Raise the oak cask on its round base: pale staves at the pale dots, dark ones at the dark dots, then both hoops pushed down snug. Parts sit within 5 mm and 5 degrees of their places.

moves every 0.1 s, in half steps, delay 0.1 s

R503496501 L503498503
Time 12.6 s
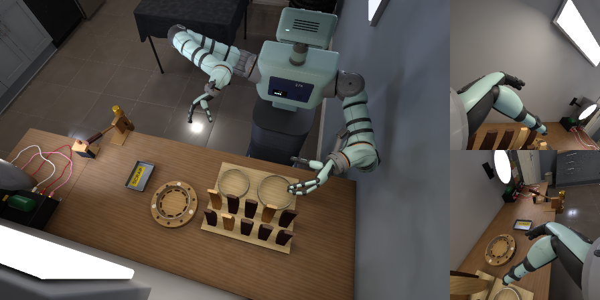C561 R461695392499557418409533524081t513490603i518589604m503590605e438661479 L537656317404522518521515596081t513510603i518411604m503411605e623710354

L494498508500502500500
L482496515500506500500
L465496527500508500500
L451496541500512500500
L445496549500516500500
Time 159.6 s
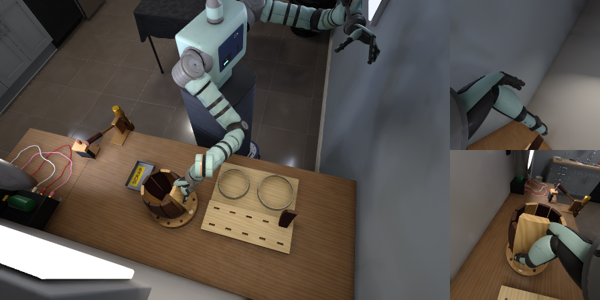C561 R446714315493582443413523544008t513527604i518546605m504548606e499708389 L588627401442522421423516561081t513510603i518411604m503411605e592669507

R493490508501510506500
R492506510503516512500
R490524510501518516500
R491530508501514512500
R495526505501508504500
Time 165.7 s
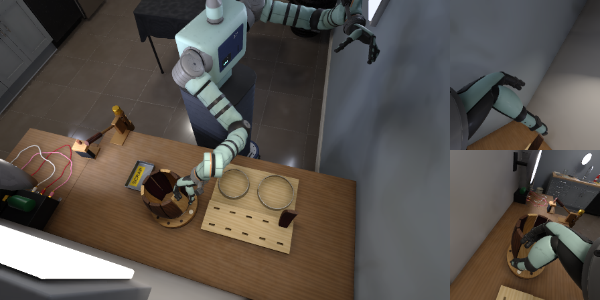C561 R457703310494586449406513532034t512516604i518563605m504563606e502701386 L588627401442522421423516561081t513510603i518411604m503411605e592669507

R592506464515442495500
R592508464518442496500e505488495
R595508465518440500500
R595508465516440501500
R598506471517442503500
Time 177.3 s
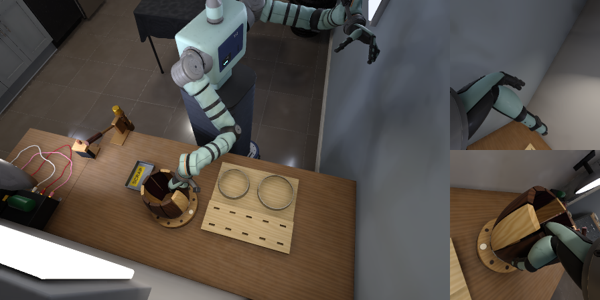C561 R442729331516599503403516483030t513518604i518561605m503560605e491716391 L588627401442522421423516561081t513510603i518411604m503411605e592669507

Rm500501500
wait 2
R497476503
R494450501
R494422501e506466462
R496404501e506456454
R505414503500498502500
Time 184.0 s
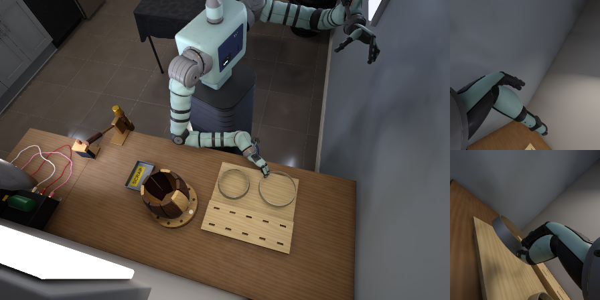C561 R531760360532581452545442432000t512534603i517547605m503546605e431731397 L588627401442522421423516561081t513510603i518411604m503411605e592669507

hold
hold
hold
R496478501
R493458497
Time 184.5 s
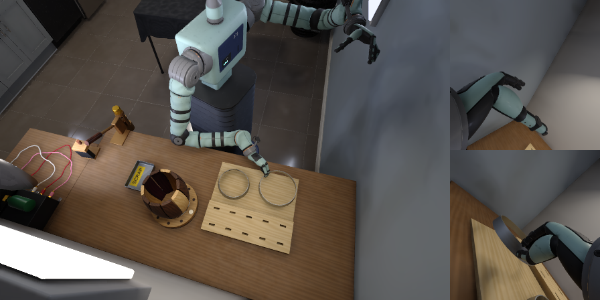C561 R531759360532581452545442432000t512534603i517547605m503546605e431731397 L588627401442522421423516561081t513510603i518411604m503411605e592669507

R477446480
R457438462
R435438455e441458466
R418442452e423444467
R407448457498502498500e413436478
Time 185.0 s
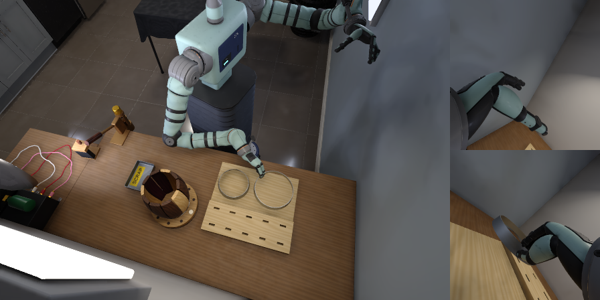C561 R520744351533582452545442432000t512534603i517547605m503546605e417721390 L588627401442522421423516561081t513510603i518411604m503411605e592669507

R402448462
R402448462500502500500
R405444459
R412440453498504500500e430404497
R418436450e440398498
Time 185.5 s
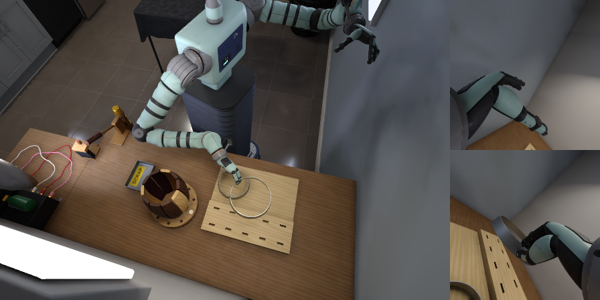C561 R494730339532582453545443431000t512534603i517547605m503546605e394697387 L587627401442522421423516561081t513510603i518411604m503411605e592669507

R420432450
R420428452
R416428463
R411428476498504500500e451442560
R404434492e456472579
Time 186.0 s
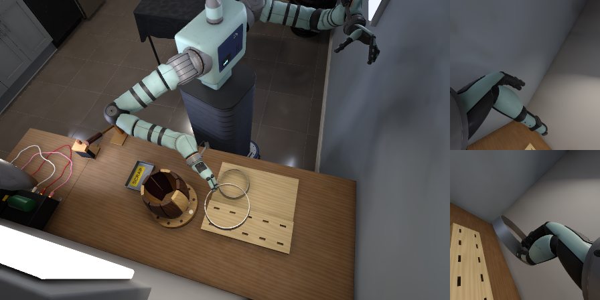C561 R471712326531582453545443431000t512534603i517547605m503546605e380671395 L587627401442522422423516561081t513510603i518411604m503411605e592669507

R397442506e455486598
R392456521498502498500e463514614
R391472534e478552625
R390488542500502498500e491568631
R394500547500502498500e506564623
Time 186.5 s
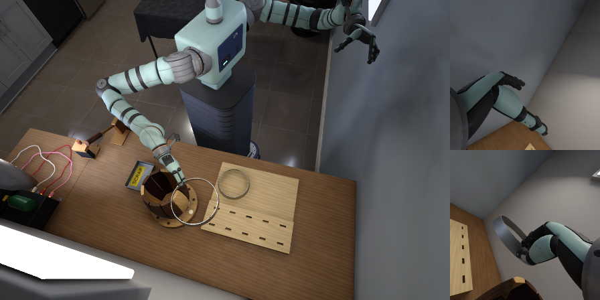C561 R443700331531582452544443430000t512534603i517547605m503546605e371676427 L587627401442522421423516561081t513510603i518411604m503411605e592669507

R398510550500502500500e518556611
R404516549500502500500e529560596
R421516541e534564574
R442514535e537566549
R457514528e535558531
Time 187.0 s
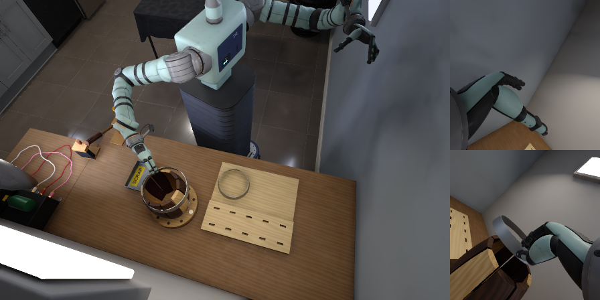C561 R417703343530582452543443429000t512534603i517547605m503546605e378692450 L587627401442522421423516561081t513510603i518411604m503411605e592669507

R469510519e528546518
R484504512
R497502505
hold
hold
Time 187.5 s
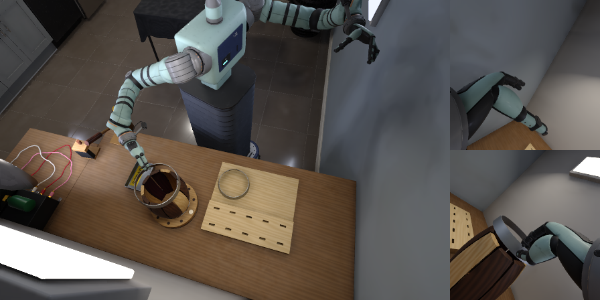C561 R411705346530583452543444429000t512534603i517547605m503546605e382698453 L587627401442522421423516561081t513510603i518411604m503411605e592669507

hold
hold
R501496504
hold
R503496503
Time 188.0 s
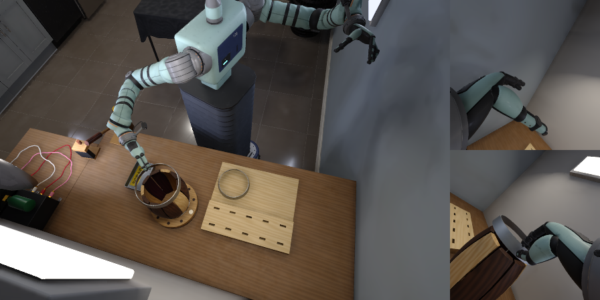C561 R412706346530583452543444429000t512534603i517547605m503546605e382697453 L587627401442522421423516561081t513510603i518411604m503411605e592669507

R503494503498500498500
hold
R500496502
R500504502e510518500
R501518504496500499500e527542500
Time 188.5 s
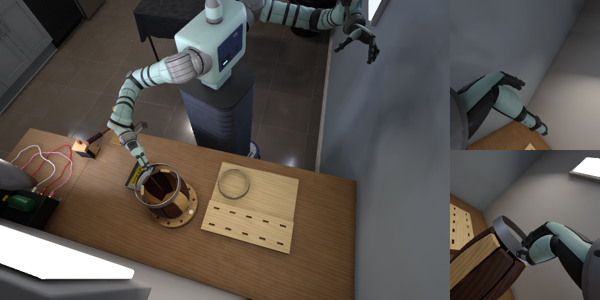C561 R412706346530582452542443429000t512534603i517547605m503546605e383699453 L587627401442522421423516561081t513510603i518411604m503411605e592669507

R501526504495500497500e533548501
R502526502e525534501
R502518502500500500500t502508497i500495498m500496498e514518499
R500506502t500501500i500499500m500499500
Rt500499500i500501500m500501500
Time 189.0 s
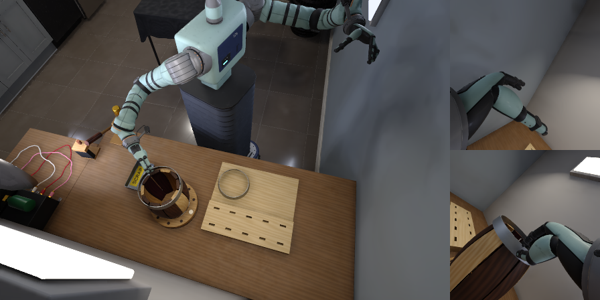C561 R412712346531581451542442430001t512533603i517548605m503546605e388707453 L587627401442522421423516561081t513510603i518411604m503411605e592669507

Rt500499500i500501500m500501500
Rt501499499i500500499m500502499
Rt501499500i500501499m500502499
Rt501491500i500507499m500510499
Rt502489501i501510500m501511499
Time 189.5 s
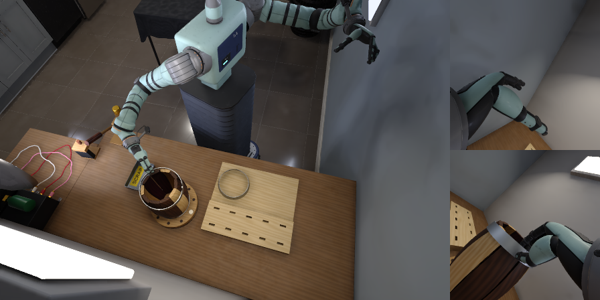C561 R412713346531581451542442430009t512530604i517552605m503551606e388707453 L587627401442522421423516561081t513510603i518411604m503411605e592669507

Ri501508500
Rt501496501i501502501m501503500
Rt500499500m500499500
hold
Ri500499500
R500496502
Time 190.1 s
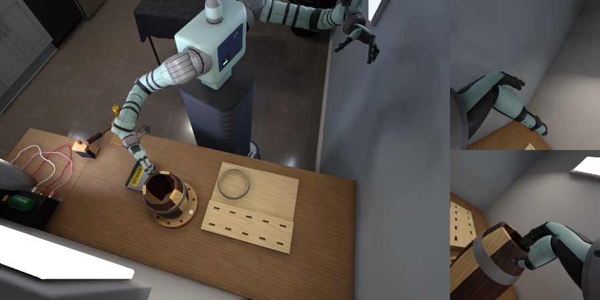C561 R412712346531581451542442430025t513520604i518558606m504558605e388707453 L587627401442522421423516561081t513510603i518411604m503411605e592669507

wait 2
R507496492512498510500t500497500i500503500m500503500e479484478
R514496481524496517500t500492500i500509500m500508500e463470451
R517496474528496518500t500491500i500509500m500509500e460464437
R515500474527496519500e470470435
R511516485517496513500e499508459
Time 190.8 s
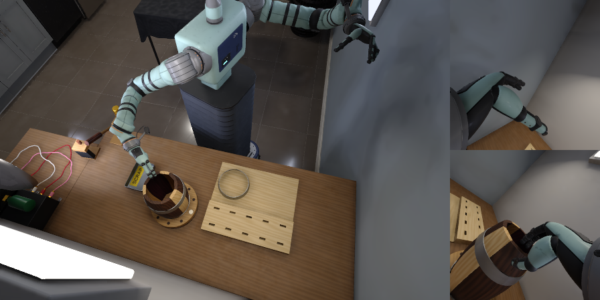C561 R415713342522592467550460423040t513513605i518566606m503566605e381700441 L587627401442522421423516561081t513510603i518411604m503411605e592669507

R505532497e524540487
R502536502500500500500e527542500
R500528502e519528502
R500516502
R500508502
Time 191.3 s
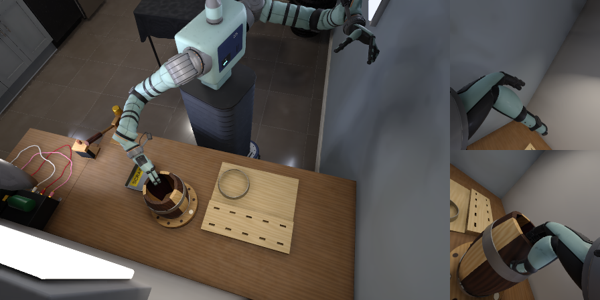C561 R415721340519594472552466422044t513511604i518567606m503568605e386708439 L587627401442522421423516561081t513510603i518411604m503411605e592669507

R500504502
R500504502
hold
hold
hold
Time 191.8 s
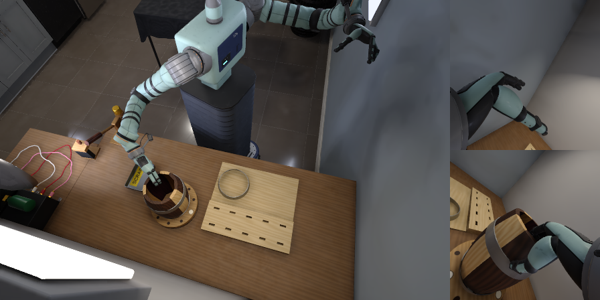C561 R415723341519594472552466422044t513511604i518567606m503568605e386709439 L587627401442522421423516561081t513510603i518411604m503411605e592669507

hold
R500478502
R499454504
R499430504
R502418500e475464479
R513436485499502506500e489486457
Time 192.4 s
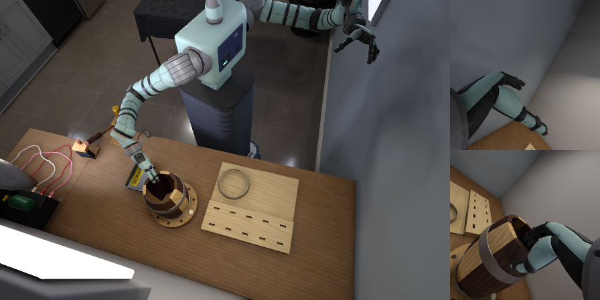C561 R415711341519594472552466422044t513511604i518567606m503568605e381701437 L587627401442522421423516561081t513510603i518411604m503411605e592669507

R525464466499504513500e492490444
R539484443500504520500e493482420
R550496426500506527500e499478400
R555500421500506529500e508476392
R552504428500506527500
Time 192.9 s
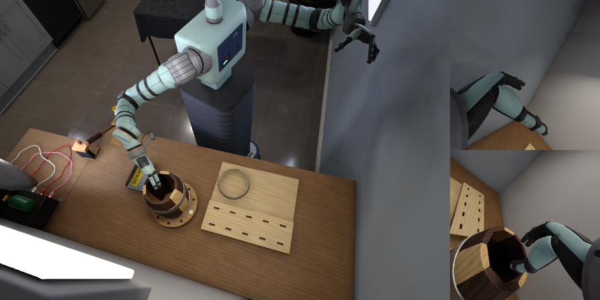C561 R424705326501596472554476419044t513511604i518567606m503568605e380696413 L587627401442522421423516561081t513510603i518411604m503411605e592669507

R536518449498504519500
R521540473498502511500
R508562490
R500572502498500502500
R497556507
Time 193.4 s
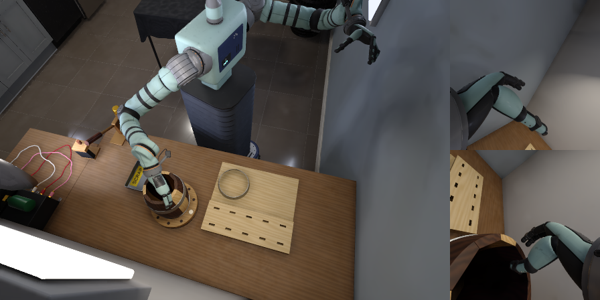C561 R431717316488595472555483418044t513511604i518567606m503568605e385701406 L588627401442522421423516561081t513510603i518411604m503411605e592669507

R497534505
R498518502
R501508504
R501504504
R498502502
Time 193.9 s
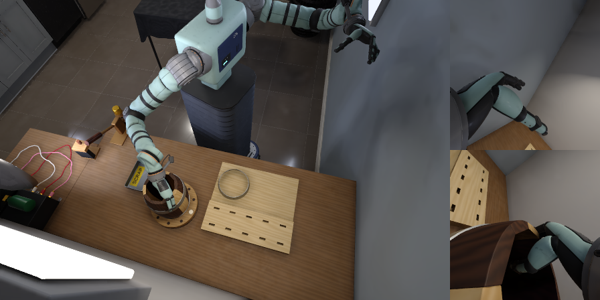C561 R431725316488595471555483418044t513511604i518568606m503568605e387704408 L588627401442522421423516561081t513510603i518411604m503411605e592669507

hold
R499498504
hold
Ri500499499
R498494502i500498499
R500478500
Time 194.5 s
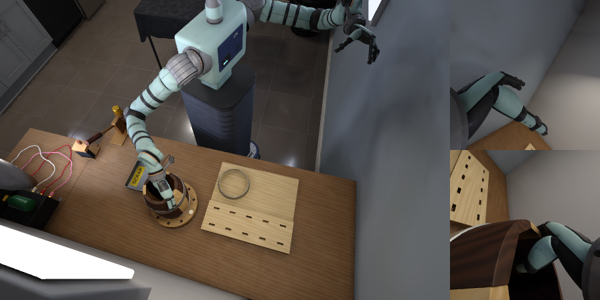C561 R431726316488595471555482418045t513511604i518569605m503568605e387704408 L587627401442522421423516561081t513510603i518411604m503411605e592669507

R502456498i500498500
R502430500
R502414502i500500501e486456472
R507422503
R513440503i500501500
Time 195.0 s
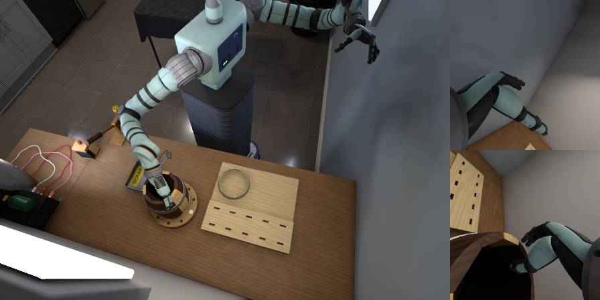C561 R431710315488595471555483418044t513511604i518567605m503568605e383695402 L587627401442522421423516561081t513510603i518411604m503411605e592669507

R536464505500500498500
R561488507499500496500t500503500i500497500m500497500
R578516520496498493500t500508500i500491500m500492500
R584540531494498489500t500509500m500491500
R576560541493498485500t500506500i500497500m500499500
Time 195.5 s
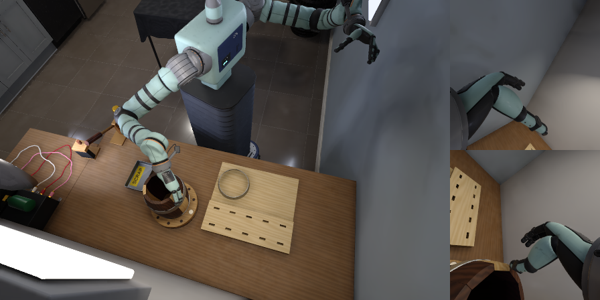C561 R446708318491595470554479419035t513515605i518562605m503563605e387696397 L587627401442522421423516561081t513510603i518411604m503411605e592669507

R564572550494496483500t499500500i500499500m500499500
R555580556494494483500t500503500i500496500m500495500e534586564
R547582559494494483500t500504500m500495500
R544582562495496485500m500495500
R542582565495496485500t500506499i500496499m500499499
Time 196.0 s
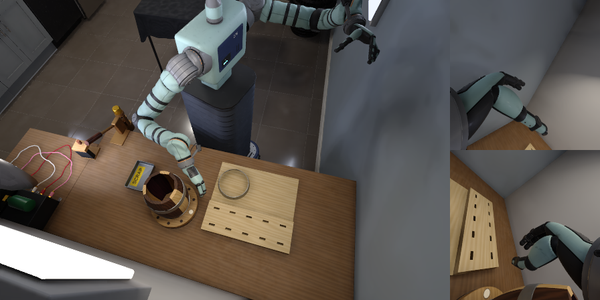C561 R463730332507593464553466422024t513521605i518556605m503557605e396718415 L587627401442522421423516561081t513510603i518411604m503411605e592669507

R542576571493496485500t501513497i500492498m500496499
R538568580493496485500t500502500i500499500m500499500
R535560589495496485500t500506499i500497500m500497500e525514607
R532554593495496485500t499494501i500505501m500501500e509494592
R531552589495496487500m500501501e509490582
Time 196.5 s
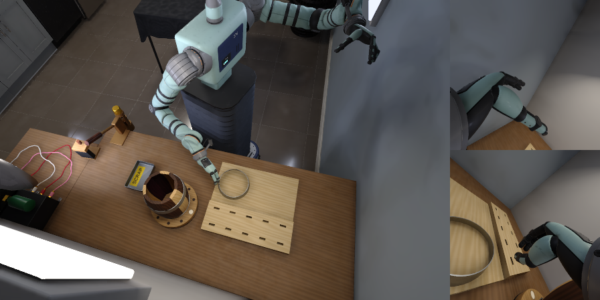C561 R475750353521589459550454427012t513528603i518552605m504554605e404725444 L588627401442522421423516561081t513510603i518411604m503411605e592669507

R531552579496496489500e525494579
R525542560498498492500e529496561
R517526539
R508512519
hold
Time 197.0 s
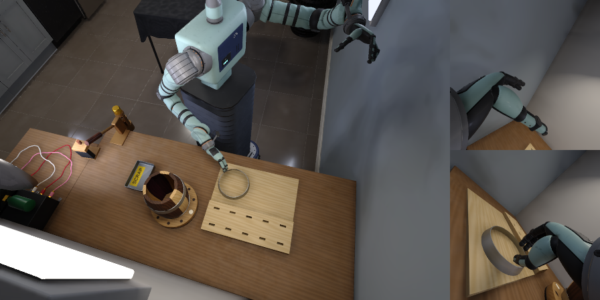C561 R483761370528585457547448429020t512523604i518556605m503556606e411724459 L588627401442521421423516561081t513510603i518411604m503411605e592669507

hold
hold
hold
hold
R498498500
R496498501
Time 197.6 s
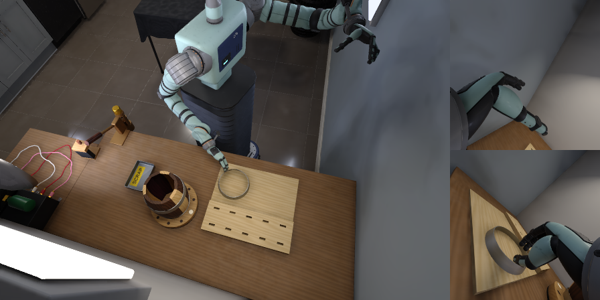C561 R483761370528586457547448429020t512523604i518556605m503556606e411724459 L588627401442522421423516561081t513510603i518411604m503411605e592669507

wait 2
R498498500
hold
R500510500
R502534498
R503544495t500501500m500499499
